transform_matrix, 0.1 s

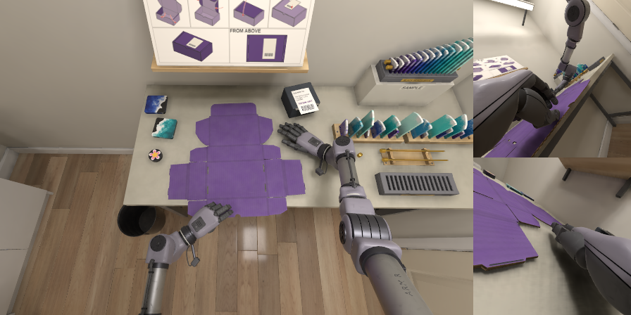R 591 -238 807, 21 34 -92, 69 61 39, 29, tips 55 104 74, 30 143 97, 5 153 102, -20 144 98, -44 122 85. L 310 34 869, 45 -59 -67, -41 53 -74, 9, tips 15 -37 123, 22 -61 125, 5 -61 125, -11 -40 66, -27 -38 60. Base. Head 0 69. Camera 216 0 1661, 36 0 -93, 0 -100 0
right matrix: -0.695 0.687 0.210 0.591 0.711 0.613 0.344 -0.238 0.108 0.389 -0.915 0.807; gripper: 0.029; thumb: 0.055 0.104 0.074; index: 0.030 0.143 0.097; middle: 0.005 0.153 0.102; ring: -0.020 0.144 0.098; little: -0.044 0.122 0.085
left matrix: -0.795 -0.406 0.451 0.310 -0.607 0.531 -0.592 0.034 0.001 -0.744 -0.668 0.869; gripper: 0.009; thumb: 0.015 -0.037 0.123; index: 0.022 -0.061 0.125; middle: 0.005 -0.061 0.125; ring: -0.011 -0.040 0.066; little: -0.027 -0.038 0.060
base: 0.000 0.000 0.000
head: -0.001 1.201

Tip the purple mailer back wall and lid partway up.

right matrix: -0.695 0.688 0.211 0.591 0.711 0.614 0.342 -0.238 0.106 0.387 -0.916 0.807; gripper: 0.030; ring: -0.020 0.145 0.098
left matrix: -0.798 -0.406 0.446 0.310 -0.603 0.534 -0.593 0.034 0.002 -0.742 -0.671 0.863; gripper: 0.014; thumb: 0.015 -0.032 0.125; little: -0.027 -0.038 0.059
